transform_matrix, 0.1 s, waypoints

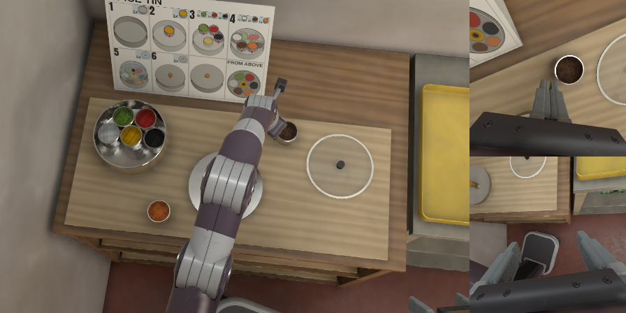R 311 -265 279, 30 31 -90, 41 -90 -18, 94. L 620 192 98, 23 -8 -97, -32 -95 0, 4. Base. Camera 126 115 1423, 28 9 -96, 35 -94 1
right matrix: 0.862 0.408 0.301 0.311 0.314 -0.896 0.315 -0.265 0.398 -0.177 -0.900 0.279; gripper: 0.094
left matrix: 0.918 -0.321 0.234 0.620 -0.311 -0.947 -0.077 0.192 0.247 -0.002 -0.969 0.098; gripper: 0.004
base: 0.000 0.000 0.000

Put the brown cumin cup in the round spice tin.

right matrix: 0.861 0.408 0.302 0.311 0.314 -0.896 0.315 -0.265 0.399 -0.176 -0.900 0.279
left matrix: 0.919 -0.312 0.242 0.639 -0.302 -0.950 -0.079 0.150 0.255 0.000 -0.967 0.080; gripper: 0.007
